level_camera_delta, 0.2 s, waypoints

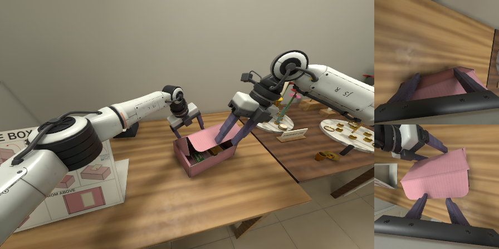R 139 313 308, -35 94 1, 92 34 19, 60. L 27 430 464, 30 93 20, 83 -36 42, 110. Camera 488, 0 62 79, 100 0 0

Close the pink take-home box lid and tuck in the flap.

R495515509501500499499 L504501497499501500501
